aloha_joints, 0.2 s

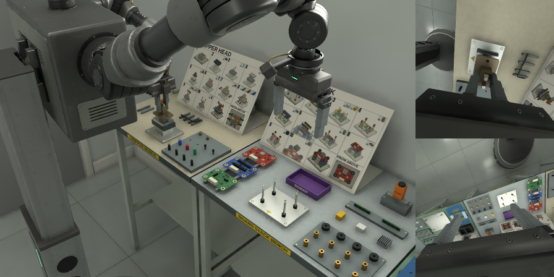R joints -6 125 9 120 -72 31 130, 359 -505 1313, 0 0 -100, 0 100 0, 110. L joints 81 38 -110 111 -68 -15 77, 437 264 980, 0 0 -100, 99 10 0, 24. Torso joints 930. Base. Camera -247 -1032 1774, 48 69 -54, 82 -58 -1
[1.416, 0.666, -1.926, 1.933, -1.190, -0.270, 1.338, 0.22, -0.100, 2.186, 0.155, 2.094, -1.259, 0.536, 2.260, 1.00, 0.930, 0.000, 0.000, 0.000]

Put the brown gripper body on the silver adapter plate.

[1.411, 0.668, -1.926, 1.931, -1.187, -0.273, 1.341, 0.00, -0.100, 2.186, 0.155, 2.094, -1.259, 0.536, 2.261, 1.00, 0.930, 0.000, 0.000, 0.000]
